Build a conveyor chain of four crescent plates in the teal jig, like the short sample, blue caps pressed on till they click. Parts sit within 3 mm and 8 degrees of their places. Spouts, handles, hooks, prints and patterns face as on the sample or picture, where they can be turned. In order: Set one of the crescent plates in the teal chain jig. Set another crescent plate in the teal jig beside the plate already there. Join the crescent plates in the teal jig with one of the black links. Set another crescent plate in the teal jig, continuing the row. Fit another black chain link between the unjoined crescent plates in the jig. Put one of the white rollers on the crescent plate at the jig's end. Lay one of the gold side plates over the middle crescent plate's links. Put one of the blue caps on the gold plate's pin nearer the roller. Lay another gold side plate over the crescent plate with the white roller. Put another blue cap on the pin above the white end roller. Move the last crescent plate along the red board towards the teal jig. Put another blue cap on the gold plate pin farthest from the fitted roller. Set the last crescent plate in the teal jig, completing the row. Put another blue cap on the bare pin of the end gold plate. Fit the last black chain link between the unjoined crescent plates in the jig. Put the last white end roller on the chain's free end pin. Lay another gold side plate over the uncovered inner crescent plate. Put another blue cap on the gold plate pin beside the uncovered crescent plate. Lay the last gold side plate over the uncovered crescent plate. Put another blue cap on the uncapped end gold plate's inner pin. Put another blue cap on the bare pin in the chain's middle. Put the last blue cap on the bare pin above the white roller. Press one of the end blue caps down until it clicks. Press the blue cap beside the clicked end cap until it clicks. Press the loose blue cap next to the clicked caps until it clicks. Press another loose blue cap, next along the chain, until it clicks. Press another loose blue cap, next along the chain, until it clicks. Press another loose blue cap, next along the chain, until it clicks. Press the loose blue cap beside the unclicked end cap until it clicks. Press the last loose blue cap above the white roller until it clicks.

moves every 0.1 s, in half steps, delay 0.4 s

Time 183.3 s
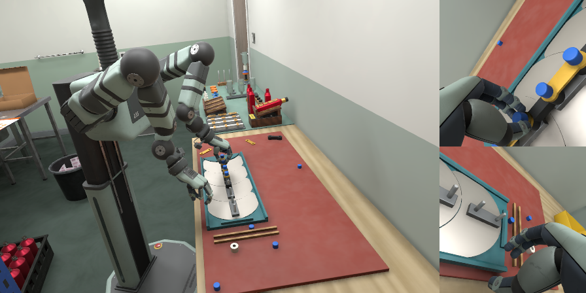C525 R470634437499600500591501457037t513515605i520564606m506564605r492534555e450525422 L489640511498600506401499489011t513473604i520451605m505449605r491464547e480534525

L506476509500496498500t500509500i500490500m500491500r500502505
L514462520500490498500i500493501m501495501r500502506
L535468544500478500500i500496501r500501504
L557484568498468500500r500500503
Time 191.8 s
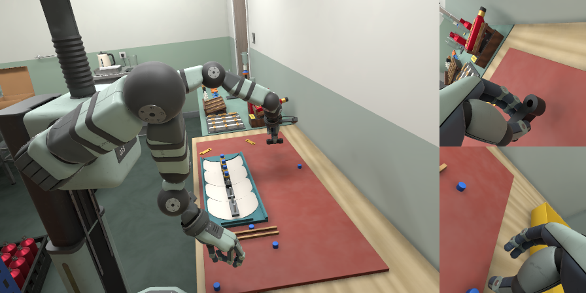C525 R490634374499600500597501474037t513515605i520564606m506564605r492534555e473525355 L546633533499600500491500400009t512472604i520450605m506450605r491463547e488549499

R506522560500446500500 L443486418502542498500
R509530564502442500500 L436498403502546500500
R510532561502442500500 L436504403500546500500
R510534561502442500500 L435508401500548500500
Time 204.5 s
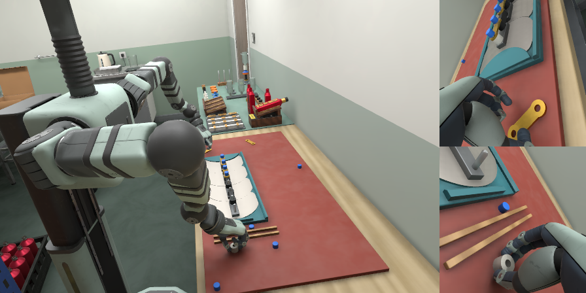C525 R495652401499600499593501536016t513525604i520554605m505554605r492534554e478547350 L466651566499600499430500571022t513485591i514437591m505463561r491466555e434547553

R503452587r500500498 Li500498501r500500501
R504456591r500500498e506476589 Lm500500501r500500501
R504458589t502514496i499492497r500501498
R502462579
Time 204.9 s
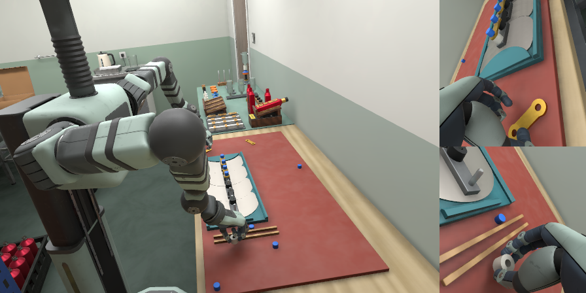C525 R495647405499600500593501536015t512525604i520553606m505553605r492534551e479542355 L466651566499600500430499571022t513485591i514438591m505463562r492466555e433547553

R502470561m500494498r500501499
R500480541r500501499
R500488518
R499494504t502515495i498491497
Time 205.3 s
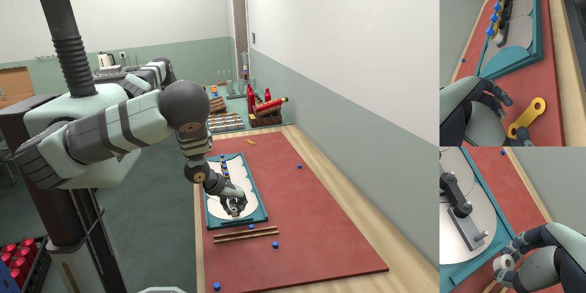C525 R497637426499600499593501536015t512525604i520553606m505553605r492534549e480536374 L466651566499600500430499571021t513484591i514437592m505463563r492466556e434547553

Rt502516495r500501499
hold
Rm500493497
hold
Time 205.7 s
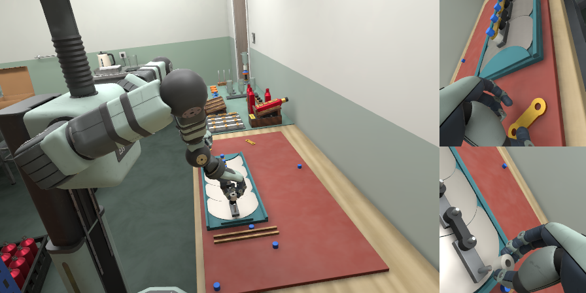C525 R498632436499600499593501536015t512525604i521553605m505553605r492536547e479533382 L466651566499600500430499571021t513484591i514437592m505463563r492466556e434546553

L497498496
hold
hold
hold
R498512498502500498500
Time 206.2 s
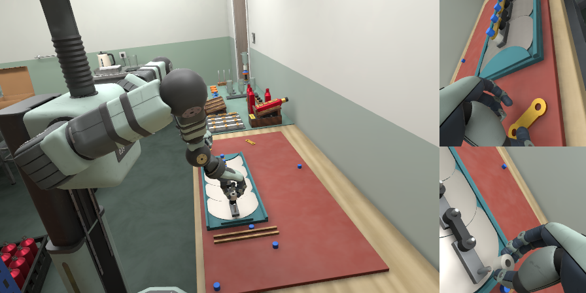C525 R498632436500600499593501536015t512525604i520553605m506553605r492536546e479533382 L466651566499600500430499571021t513484591i514437592m505463563r492466556e434546553

R498524498501500496500
R498526498
R499518496
R498508498502500500500
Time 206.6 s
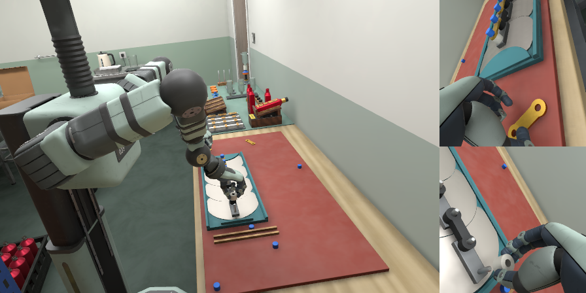C525 R498632436500600499593500536015t512525604i520553605m506553605r492536546e479533382 L466651566499600500430499571021t513484591i514437592m505463563r492466556e434546553

R498502498
hold
hold
R497504496
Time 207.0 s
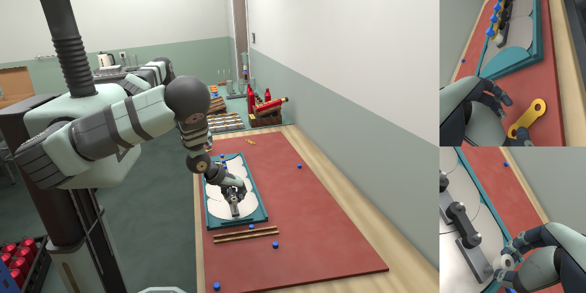C525 R498637436501600500593499536015t512525604i520553605m506553605r492536546e480537384 L466651566499600500430499571021t513484591i514437592m505463563r492466556e434546553

R497510496t503516494m499493497
R498522498
R500530498
R500532498
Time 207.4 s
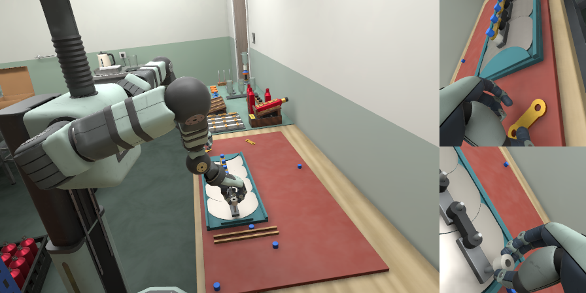C525 R498637436501600500593499536015t512525604i520553605m506553605r492536546e480537383 L466651566499600500430499571021t513484591i514437592m505463563r492466556e434546553

R498526498e504524501
R498514498e504518497
hold
hold
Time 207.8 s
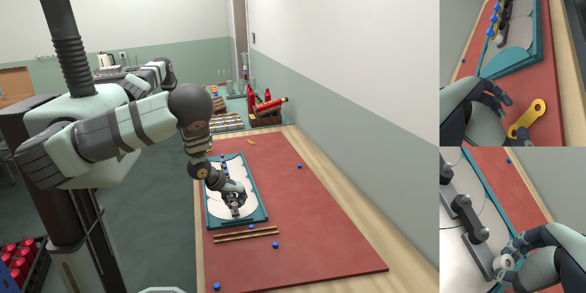C525 R498643435501600500593499536015t513526604i520553605m505552605r492536546e481541384 L466651566499600500430499571021t513484591i514437592m505463563r492466556e434546553

L498500498
hold
Rt501512497i499493498m500495498 L498500498t501498500i500502500
Rt500504499i500497499m500498499 L499512496t501495500i500505500
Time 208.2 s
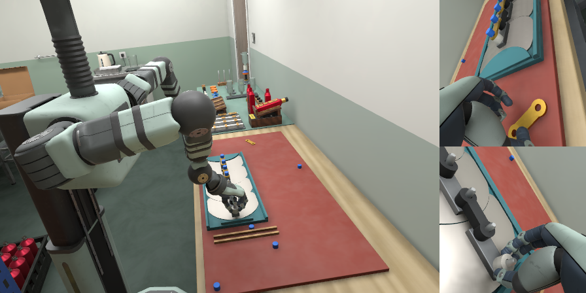C525 R498645435501600500593499536015t513526604i520553605m505552605r492536546e482544384 L466651566499600500430499571021t513484591i514437592m505463563r492466556e434546553

Rt500499500i500501500m500501500 L499526496502500500500
L498528498i500505500
Ri500501500m500501500 L498518500t500498500i501505500
Rt500499500i500501500m500501500 L498508498t500498500i501505500
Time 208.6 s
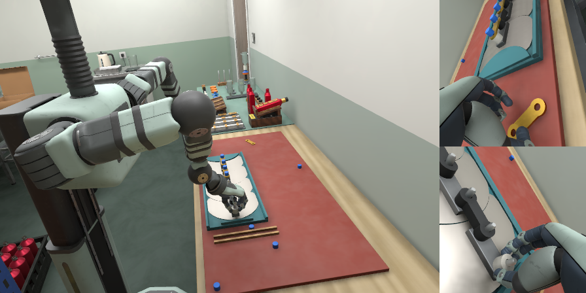C525 R498645435501600500593499536015t513525604i520553605m505552605r492536546e482544384 L466651566499600500430499571020t514483591i514438592m505463563r492466556e434547553

Rt500497500i500503500m500503500 Lt500498500i500505500
R500498498t500493500i500507500m500507500r500499502 Lt500497500
R500492498t500493500i499507500m500508500r500498505 Lt500496500i500504501
R505480493500498500500r500498506 Li500504501
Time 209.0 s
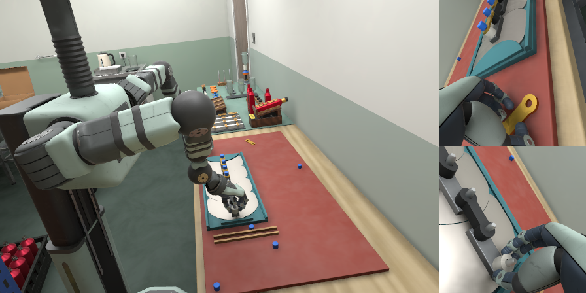C525 R498645435501600500593499536019t513523604i521555605m505554605r492536546e482544384 L467656565499600500430499571013t514479591i515444591m505463563r492466556e432551554

R513470481500496500500r500498505 Li500504501
R529476460500492500500i500501500r500499504 Lt500500499i500501500
R545490440498488500500 Lt501498498i501503498m500500498r500500498
R555504428498484500500r500500502 Lt501497498m500500497
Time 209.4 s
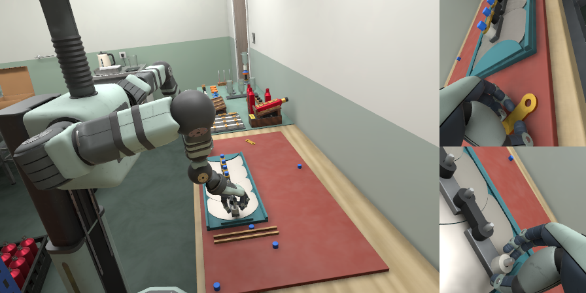C525 R499645435501600500593499536030t513518604i520561605m505560605r492535549e482544384 L467656565499600500430499571009t514477591i515447591m505463563r492466556e432551554

R558512423500484500500 L494498499i501504499r500500497
R558514421500484500500 L494478499m500500497
R556514423500482502500 L497452495i500504499r500500498
R551514429500484502500 L503424483500492500500t500497499m500500497r500500498
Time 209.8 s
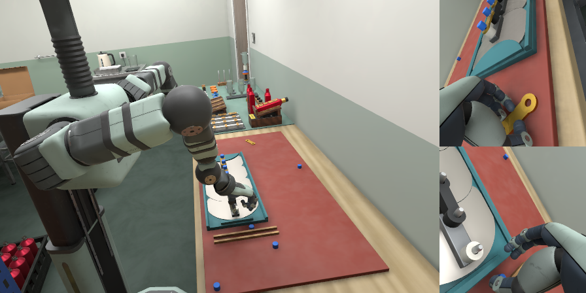C525 R506641426501600500591499542035t513516604i520563605m505563605r492533555e481539373 L467656565499600500430499571007t514476590i515448591m505463562r492466555e432551554

R546518436500486500500e493522456 L507412466500482500500r500500498e521412473
R533520453500490500500 L516432436500476500500
R518518470500494500500 L523460410500474498500t500496499i501505499m500500498r500500498
R507510486 L527482399500474500500
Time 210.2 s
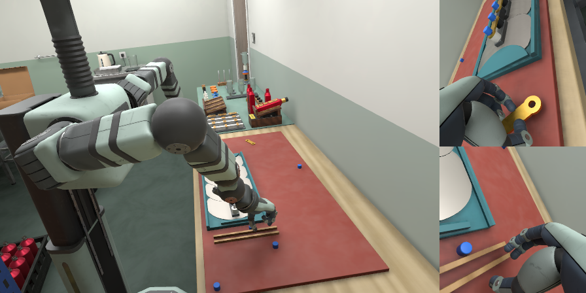C525 R518644410500600500585500553035t513516604i520563605m505563605r492533555e479540358 L466650565499600500429499571007t515475590i515448591m505463558r492466552e434547553

L530492394498474500500
L529496392498474500500i501504498m500499499r500499499
L529494392500472500500
L529494390500472500500
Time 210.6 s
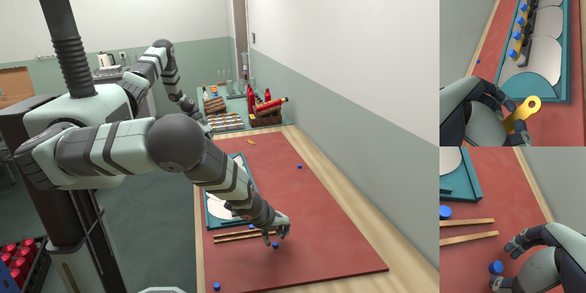C525 R524648401499600500581501558035t513516604i520563605m505563605r492533555e478544351 L471638550499600501418499557007t515475591i515449592m505463556r492466550e440530546

L529494390500474500500e518498490
L529494392500474500500e525506491
L530494394500472498500e544512483
L528494394500472500500
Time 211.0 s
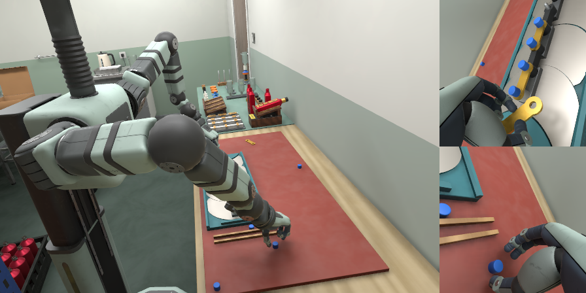C525 R524648401500600500581501558035t513516604i520563605m505563605r492533555e478545351 L477637528499600500408498540007t515476591i516449592m505462554r492465549e445523541

L529494398500474500500
L527494409500478498500
L521494422500482498500
L516494429500482500500
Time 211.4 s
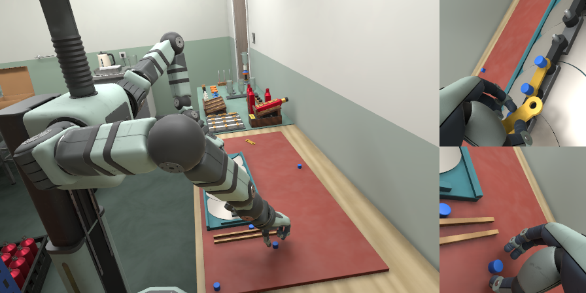C525 R524648401500600500581501558035t513516604i520563605m505563605r492533555e478545351 L484637505499600500402499521007t515476591i516449592m505462554r492465549e451524538

L517494431500482500500
L517496431498484498500
L518498435500482498500e501500310
L513500444500484500500e489506364
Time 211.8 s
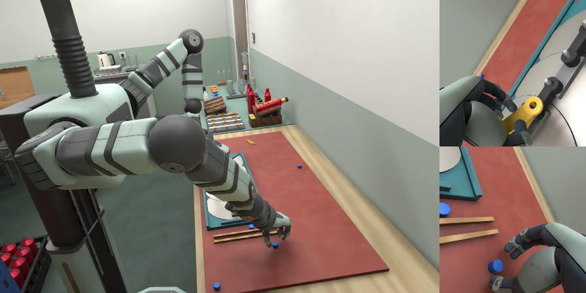C525 R525648401499600500581501558035t513516604i520563605m505563605r492533555e478545351 L489636487499600501400499506007t515476591i516449592m505462554r492465549e471522517

L511500455500488500500e488508421
L507500474500492498500e496506470
L504500491e500504492
L500500500500498500500
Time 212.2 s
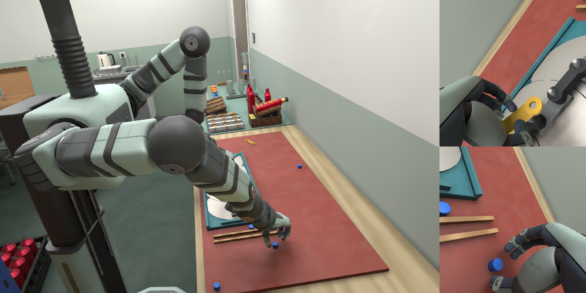C525 R524648401500600500581501558035t513516604i520563605m505563605r492533555e478545351 L493636473499600501400499494007t515476591i516449592m505462554r492465549e479519474

L498500500
hold
hold
L496502503492500500500
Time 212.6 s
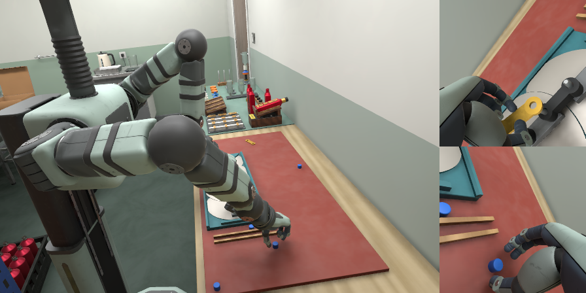C525 R524648401500600500581501558035t513516604i520563605m505563605r492533555e478545351 L494636468500600501401500490007t515476591i516449592m505462554r492465549e477520463

L499506504484498501500
L499508506478498500500
L499508506478498500500
L497508505478498500500
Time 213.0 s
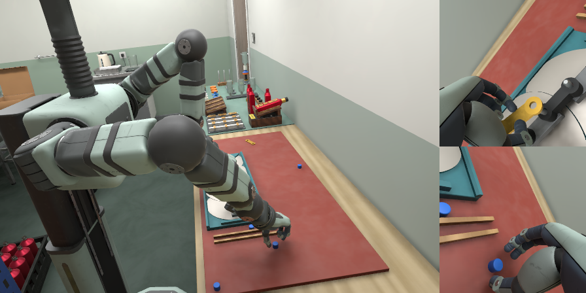C525 R524648401500600500581501558035t513516604i520563605m505563605r492533555e478545351 L494636467499600501401499489007t515476591i516449592m505462554r492465549e477520463

L498508502478498500500
L498510502484498499500
L498512502
hold
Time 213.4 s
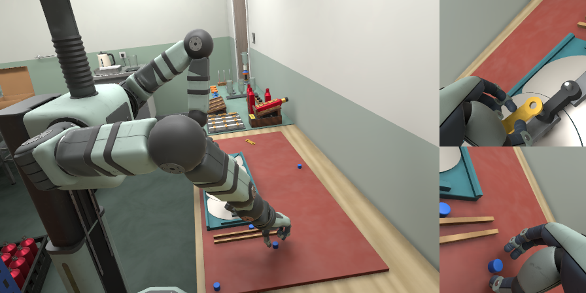C525 R524648401500600500581501558035t513516604i520563605m505563605r492533555e478545351 L494638468498599487401497488007t515476591i516449592m505462554r492465549e481521480

L500502498
L498500498
hold
hold
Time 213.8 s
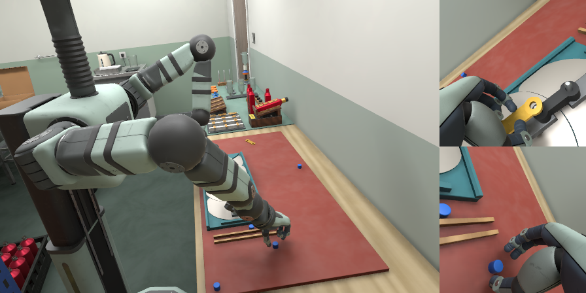C525 R524648401500600500581501558035t513516604i520563605m505563605r492533555e478545351 L494641468499597476401495487007t515476591i516449592m505462554r492465549e482526497

hold
hold
hold
hold
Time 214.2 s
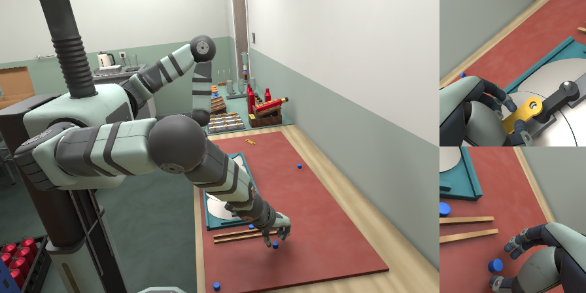C525 R524648401500600500581501558035t513516604i520563605m505563605r492533555e478545351 L494641468499597476401495487007t515476591i516449592m505462554r492465549e482527497

L498504500
L498510500500500502500
L498514500
L500516500
L500512500
L498508498
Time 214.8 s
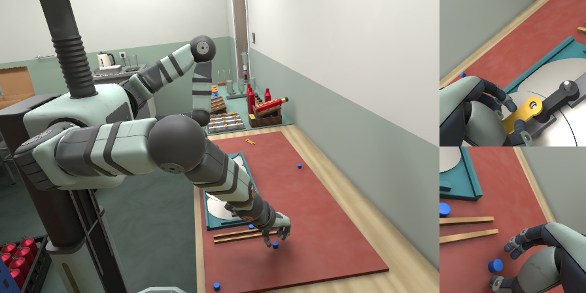C525 R524648401500600500581501558035t513516604i520563605m505563605r492533555e478545351 L494641468499597476401495487007t515476591i516449592m505462554r492465549e482527497

hold
L498500500
hold
hold
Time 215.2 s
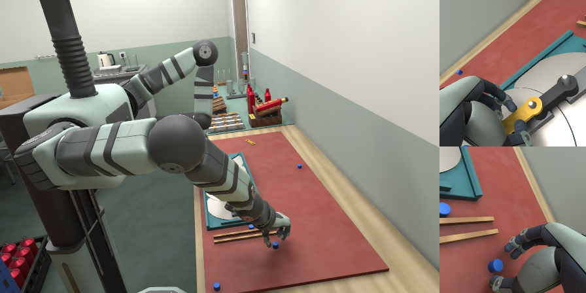C525 R524648401500600500581501558035t513516604i520563605m505563605r492533555e478545351 L494644468497597476401494487007t515476591i516449592m505462554r492465549e483530497

R498510500t500501500i500498500m500499500 Lt500497499i500503498r500499500
R498520500500498500500t500505500i500495500m500496500 Lt500499499i500501499r500499500
R498518500t500508500i500491500m500492500 Lt500501500i500499500r500501500
R498512500t500510500i500490500m500490500 Lr500501500
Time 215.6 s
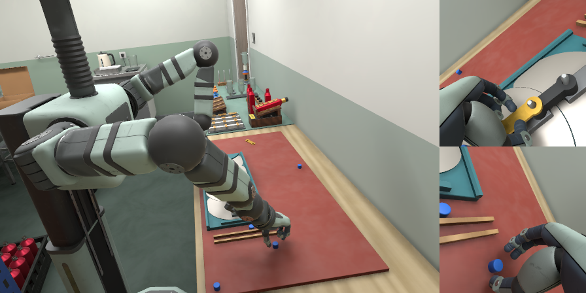C525 R524648401500600500581501558035t513516604i520563605m505563605r492533555e478545351 L494645468498597476401494487007t515476591i516449592m505462554r492465549e484531497

Rt500510500i500494500m500490500 Lt500502500i500499500
Rt500503500i500495499m500496500 Lt500502500i500497500m500500501r500500501
Rt500502500i500497500m500497500 L498498498t499505500i499493500m500501504r500501503
Rt500502499i500497499 L498492500t499507501i499491500m500500505r500501505
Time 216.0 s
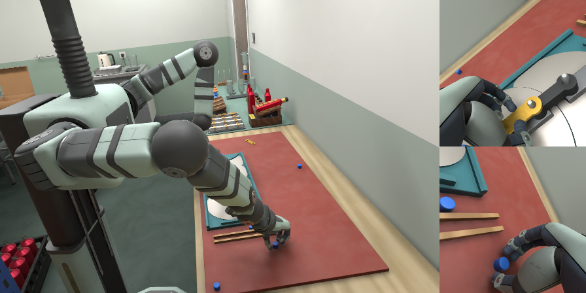C525 R524651401499600500581501559026t513520604i520558606m505559605r492533555e479547352 L494645468498597476401494487008t515476591i515449592m505462554r492465549e484531497

Rt501509497i499496498m500496498r500501498 L499472504t499507500i498492500m500500505r500500505
R496496501t501511496i499495498m500496498r500500497 L500454512t500503500m500500504
R495478505 L508452541502496502500t500501499r500500502
R492458512i499494499m500496499r500500498 L515460573504492501500
